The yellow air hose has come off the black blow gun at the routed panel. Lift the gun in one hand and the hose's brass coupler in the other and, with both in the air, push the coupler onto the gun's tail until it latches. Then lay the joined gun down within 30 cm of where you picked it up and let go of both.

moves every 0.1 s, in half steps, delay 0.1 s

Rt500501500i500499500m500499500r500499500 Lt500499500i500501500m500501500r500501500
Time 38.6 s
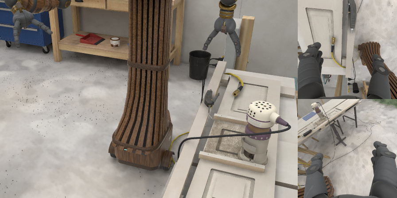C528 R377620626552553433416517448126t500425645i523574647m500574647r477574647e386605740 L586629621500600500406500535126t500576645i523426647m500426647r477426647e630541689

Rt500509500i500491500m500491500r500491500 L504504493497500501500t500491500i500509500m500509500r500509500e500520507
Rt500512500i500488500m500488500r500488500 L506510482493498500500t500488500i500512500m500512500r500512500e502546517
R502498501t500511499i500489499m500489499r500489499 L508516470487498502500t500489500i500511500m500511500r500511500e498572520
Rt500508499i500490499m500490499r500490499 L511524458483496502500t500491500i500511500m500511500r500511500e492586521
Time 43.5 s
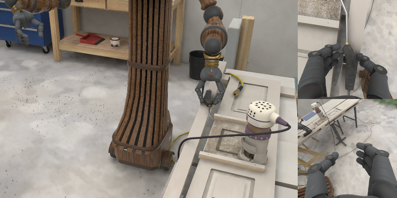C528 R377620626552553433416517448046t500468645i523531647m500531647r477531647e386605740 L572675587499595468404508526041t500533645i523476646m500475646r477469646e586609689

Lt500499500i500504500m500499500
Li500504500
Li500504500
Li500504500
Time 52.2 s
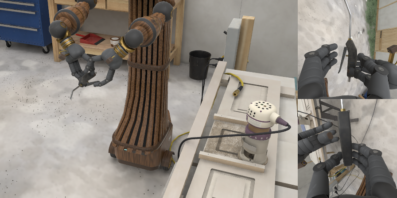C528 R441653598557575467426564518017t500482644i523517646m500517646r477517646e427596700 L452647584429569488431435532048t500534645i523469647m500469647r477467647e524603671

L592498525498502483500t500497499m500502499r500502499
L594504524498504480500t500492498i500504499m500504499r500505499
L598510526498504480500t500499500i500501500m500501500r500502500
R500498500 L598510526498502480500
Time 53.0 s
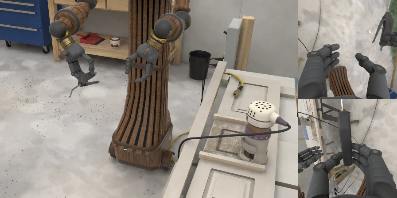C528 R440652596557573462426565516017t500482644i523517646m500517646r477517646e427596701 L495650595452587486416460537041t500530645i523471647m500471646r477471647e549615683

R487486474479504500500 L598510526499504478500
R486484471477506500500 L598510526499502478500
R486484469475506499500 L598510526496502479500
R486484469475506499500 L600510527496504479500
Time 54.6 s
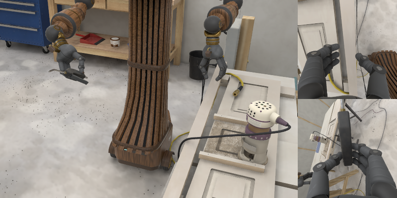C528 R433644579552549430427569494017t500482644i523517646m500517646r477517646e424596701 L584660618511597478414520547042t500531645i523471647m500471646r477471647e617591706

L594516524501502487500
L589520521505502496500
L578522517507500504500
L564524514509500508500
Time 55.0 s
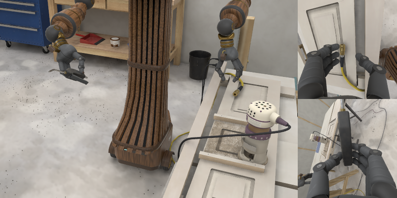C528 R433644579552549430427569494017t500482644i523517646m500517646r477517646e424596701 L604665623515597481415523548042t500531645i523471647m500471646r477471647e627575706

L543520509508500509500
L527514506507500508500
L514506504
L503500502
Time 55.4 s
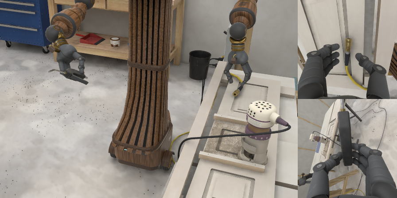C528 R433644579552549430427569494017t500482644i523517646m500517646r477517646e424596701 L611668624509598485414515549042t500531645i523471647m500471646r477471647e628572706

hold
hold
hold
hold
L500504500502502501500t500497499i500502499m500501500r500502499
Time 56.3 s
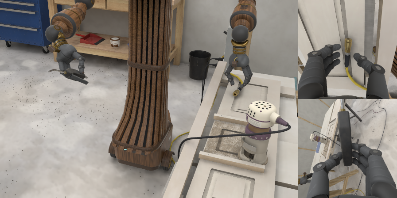C528 R433644579552549430427569494017t500482644i523517646m500517646r477517646e424596701 L611673623505600492416509553033t500524644i523475646m500474646r477475646e623581706

L503536495513504510500t500489497i500506499m500507499r500506499
L502532497512504507500t500504502i500499501m500500501r500500501
L501524498509502505500i500499501
L500516500504500505500m500498501
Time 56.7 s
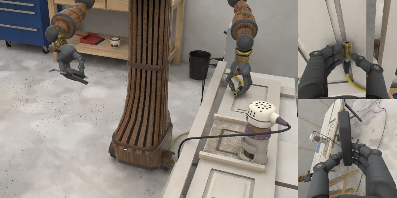C528 R433644579552549430427568494017t500482644i523517646m500517646r477517646e424596701 L611680623499600500417499556028t500522644i523477646m500477646r477477646e616590702

L500510500503500502500
L499508502502500501500
Lt500495500i500505500m500504500r500504501
Lt500495500m500505500r500504501
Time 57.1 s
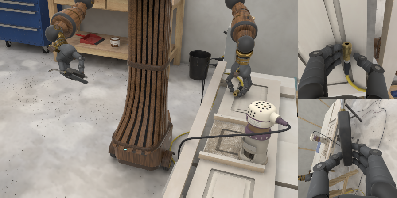C528 R432644580552549430427569494017t500482644i523517646m500517646r477517646e424596701 L611681622498600502417498556030t500525645i523477647m500477646r477477646e614591701

Lt500495500i500505500
Lt500495500i500505500m500505500r500504501
Lt500495500i500505500m500505500
Lt500501500i500501500m500505500r500504500
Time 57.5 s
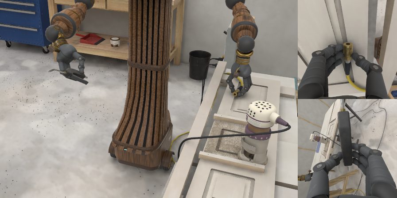C528 R432644580552549430427569494017t500482644i523517646m500517646r477517646e424596701 L611680622499600502417498556020t500520645i523482647m500483647r477480646e614591701

Lt500501500m500502500r500505500
Lm500499500
Lm500499500
Lr500504501
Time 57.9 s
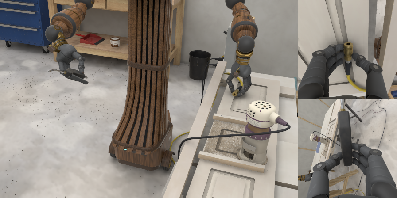C528 R432644580552549430427569494017t500482644i523517646m500517646r477517646e424596701 L611681622498600502417497556021t500522645i523482647m500483647r477483646e614591701

Lr500504501
hold
Lr500505501
Lr500505500
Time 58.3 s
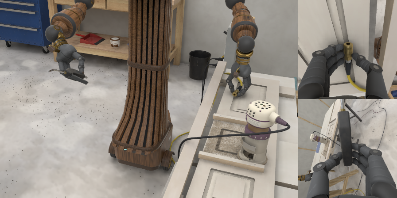C528 R432644580552549430427569494017t500482644i523517646m500517646r477517646e424596701 L611680622498600502417498556021t500522645i523481647m500483647r477486647e614591701

Lr500505500
Lr500505500
Lt500499500i500502500m500501500r500500499
Lt500486495i500509497m500508497r500506497
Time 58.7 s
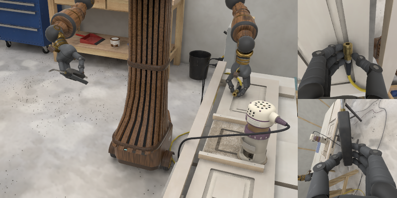C528 R432644580552549430427569494017t500482644i523517646m500517646r477517646e424596701 L611681622498600502417497556020t500521645i523481647m500484647r477489647e614591701

Lt500473488i500517494m500515495r500513494
Lt500465480i500521491m500519492r500518492
Rt500533482i500479491m500479491 Lr500518492
hold
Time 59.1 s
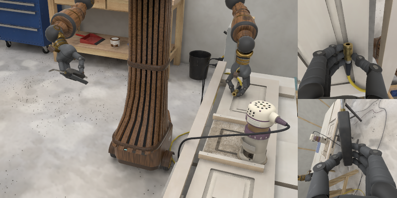C528 R432644580552549430427569494017t500482644i523517646m500517646r477517646e424596701 L611681623497600502417496556015t500518644i523483647m500486646r477490646e614591701

Lt500468482i500520491m500518492r500518491
Lr500519491
hold
L503502499
L503496499498500499500
L503484502495500497500
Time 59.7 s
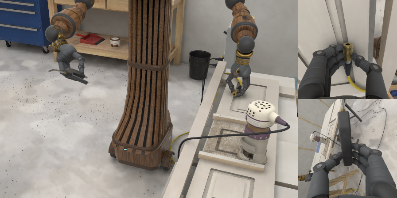C528 R432644580552549430427569494017t500482644i523517646m500517646r477517646e424596701 L611681623497600502417497556015t500518643i523483647m500486646r477490646e615591701

L501472503490500494500
L499464509488500489500
L499460518486498485500
L498464531488496481500
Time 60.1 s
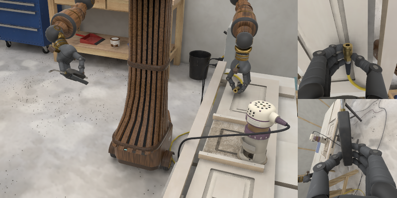C528 R433644579552549430427569494017t500482644i523517646m500517646r477517646e424596701 L611675624504600495417506555014t500518643i523483646m500486646r477490646e623581706

L501472547492494477500
L505478563501490475500
L511484578506488473500
L513488586512486472500
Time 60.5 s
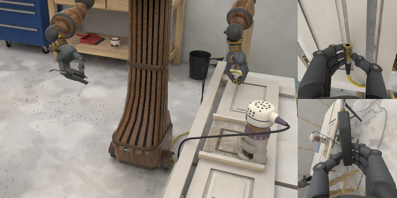C528 R433644579552549430427569494017t500482644i523517646m500517646r477517646e424596701 L612670633520598491417522551014t500518643i523484646m500486646r477490646e629571708

L514490589514484471500
L514490589513484473500
L514492591512484475500
L515494594513484477500
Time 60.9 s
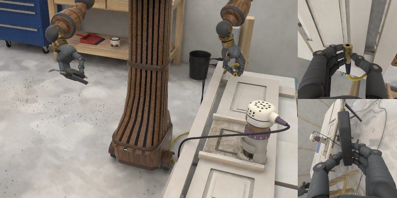C528 R432644579552549430427569494017t500482644i523517646m500517646r477517646e424596701 L616667655542591503418537543014t500518643i523484646m500486646r477490646e632566712

L513496598512484479500
L512498599513484482500
L512498599511484485500
L509498597510486487500
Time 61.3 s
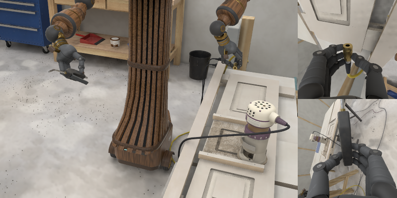C528 R433644579552549430427569494017t500482644i523517646m500517646r477517646e424596701 L619667677554583516419546536014t500518643i523484646m500486646r477490646e633564717

L502500593511488488500t500469483i500519492r500520490
L487500583510488494500
L467498569508490502500
L445498551503494511500
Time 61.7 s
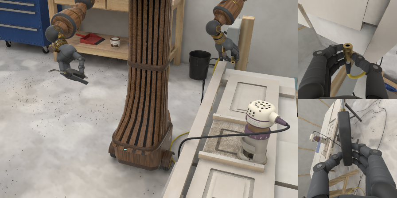C528 R433644579552549430427569494017t500482644i523517646m500517646r477517646e424596701 L618666696557578527419549532014t500518643i523484646m500486646r477490646e633566726

L423498537501498519500
L411498527500500523500
L405498521499500525500
L409496510498500524500
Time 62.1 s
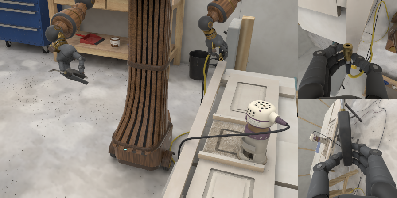C528 R433644579552549430427569494017t500482644i523517646m500517646r477517646e424596701 L600666704545585527412536531014t500518643i523484646m500486646r477490646e629573736

L415496491496500523500
L425494470494502522500
L433494448493502519500
L441494429494502518500
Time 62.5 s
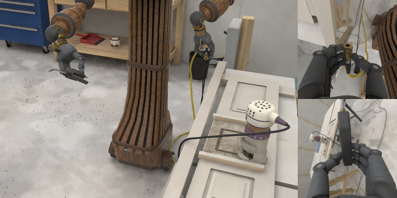C528 R433644580552549430427568494017t500482644i523517646m500517646r477517646e424596701 L582665700530593523408522531014t500518643i523484646m500486646r477490646e622584741

L446492421493504517500
Rt500532483r500479491 L448492417493504517500
L448492417493502517500
L447490416491502516500
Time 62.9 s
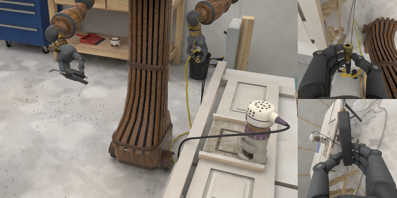C528 R433644579552549430427568494017t500481644i523517646m500517646r477517646e424596701 L571664684520596518406513532014t500518643i523484646m500486646r477490646e616593736

L447490416491504516500t500469484r500521489
L451492421491504516500
L458492432492502514500
L468494447494502510500
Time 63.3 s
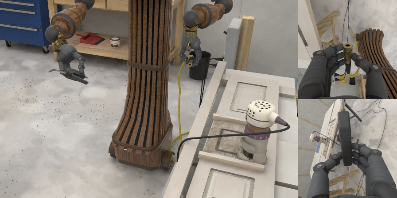C528 R432644579552549430427568494017t500481644i523517646m500517646r477516646e424596701 L558663664507599511406503534014t500518643i523484646m500486646r477490646e603607726

L479496465496502507500
L488496481
hold
L500498500
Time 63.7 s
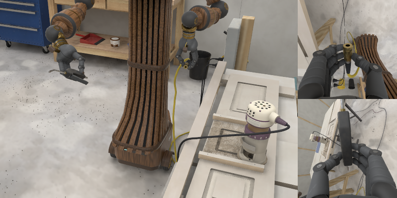C528 R433644579552549430427569494017t500481644i523517646m500517646r477516646e424596701 L553662657503600508406500535014t500518644i523484646m500486646r477490646e599610723

hold
hold
hold
hold
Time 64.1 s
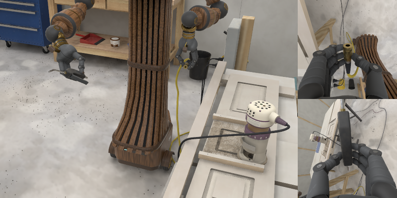C528 R433644579552549430427569494017t500481644i523517646m500517646r477516646e424596701 L554662657503600508406500535014t500518644i523484646m500486646r477490646e599610723

hold
hold
hold
hold
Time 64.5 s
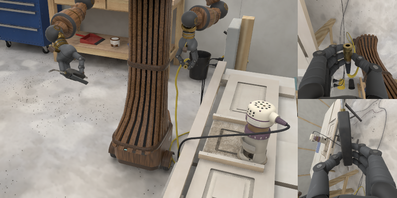C528 R433644579552549430427569494017t500481644i523517646m500517646r477516646e424596701 L554662657503600508406500535014t500518644i523484646m500486646r477490646e599610723

hold
hold
hold
hold
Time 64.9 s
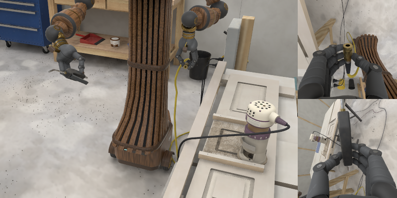C528 R433644579552549430427569494017t500481644i523517646m500517646r477516646e424596701 L554662657503600508406500534014t500518644i523484646m500486646r477490646e599610723

hold
L489498496501502503500
L475498488500502507500i500518493m500518492r500522488
L457500478498504511500
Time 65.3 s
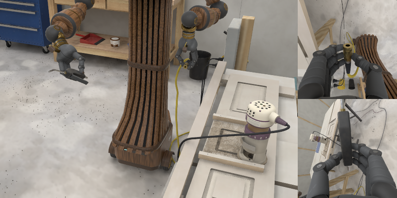C528 R433644579552549430427568494017t500481644i523517646m500517646r477516646e424596701 L552662656502600508406499535014t500518644i523484646m500486646r477490646e597611723

L442500469496508514500
L425498462496510519500
L417498457497510521500
L412498456497512521500
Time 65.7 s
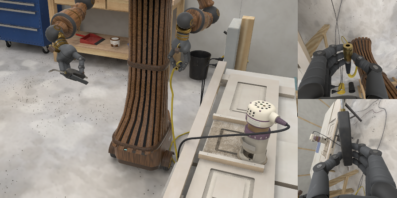C528 R433644579552549430427568494017t500481644i523517646m500517646r477516646e424596701 L538662648490599506410488541014t500518644i523484646m500486646r477490646e581619719

L413498455496512523500
L413498455496512523500
L413498455496512523500
L413498455495510520500
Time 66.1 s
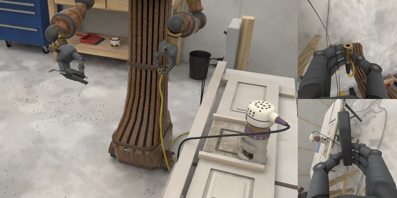C528 R433644579552549430427568494017t500481644i523517646m500517646r477516646e424596701 L518662638474596505417475550014t500518644i523484646m500486646r477490646e564623711

L413500455495510520500
L413500455493512519500
L411498454494512518500
L411498454493510517500
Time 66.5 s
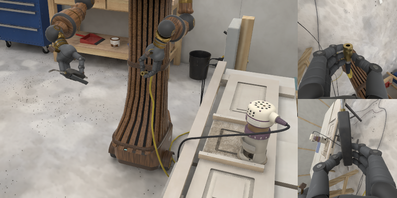C528 R432644579552549430427568494017t500481644i523517646m500517646r477516646e424596701 L498663627460592504426465558014t500518644i523484646m500486646r477490646e548623703

L413498455494510515500
L412498456494510515500
L413498455492510514500
L413498455492510514500
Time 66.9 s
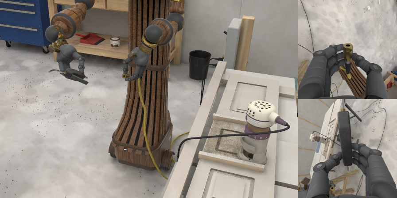C528 R432644579552549430427568494017t500481644i523517646m500517646r477516646e424596701 L477663617450586504436460566014t500518644i523484646m500486646r477490646e535619694

L413498455492512514500
L418496455493510512500
L424492456493508512500
L437488457495506509500t500469484r500523487
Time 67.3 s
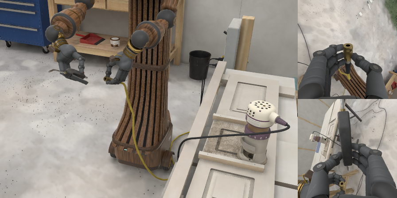C528 R432644579552549430427568494017t500481644i523517646m500517646r477516646e424596701 L458662606442581504446458573014t500518644i523484646m500486646r477490646e524611682

L450482459497504505500
L464478466498502503500
L479478472
L489482480
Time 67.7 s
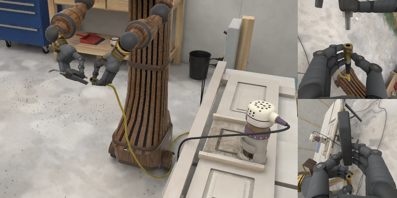C528 R432644579552549430427569494017t500481644i523517646m500517646r477516646e424596701 L448659598439579504450458576014t500518644i523484646m500486646r477490646e518602673

L494486487
hold
hold
hold
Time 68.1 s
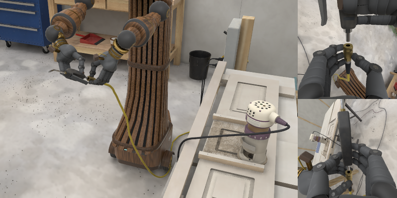C528 R432644579552549430427569494017t500481644i523517646m500517646r477516646e424596701 L446657595439579503450458576014t500518644i523484646m500486646r477490646e518600671

Rt500532484i500479490m500478490
hold
L500498500
hold
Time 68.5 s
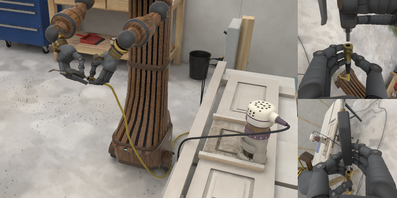C528 R432644579552549430427569494017t500481645i523516646m500516646r477516646e424596701 L446657595439579503450458576014t500518644i523484646m500486646r477490646e517600671

hold
hold
hold
hold
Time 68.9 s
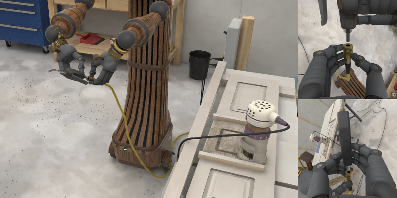C528 R432644579552549430427569494017t500481645i523516646m500516646r477516646e424596701 L446657595439579503450458576014t500518644i523484646m500486646r477490646e517600671

L499496502502500501500
hold
L499496497
L498496496502498501500
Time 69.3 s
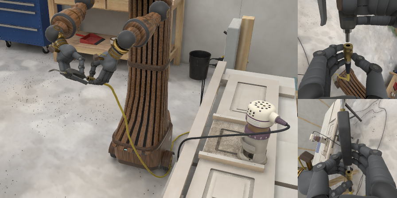C528 R432644579552549430427569494017t500481645i523516646m500516646r477516646e424596701 L446657595438579504450458576014t500518644i523484646m500486646r477490646e517600670

L496494495
L496492495
L495488493
L493490492
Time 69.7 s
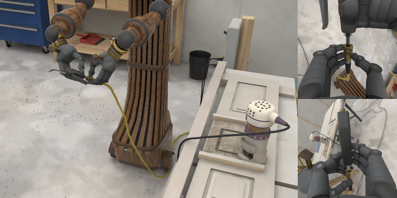C528 R432644579552549430427569494017t500481645i523516646m500516646r477516646e424596701 L445656594438578504450457575014t500518644i523485646m500486646r477490646e517598669

L493490492
L495492493t500470485i500517494r500524486
hold
hold
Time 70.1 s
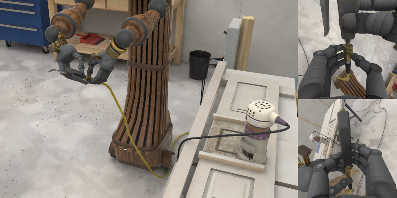C528 R432644579552549430427569494017t500481645i523516646m500516646r477516646e424596701 L444654592438578504450457575014t500519644i523485646m500487646r477490646e516596667

hold
hold
R503502506 L498492496
R506504510 L495488493
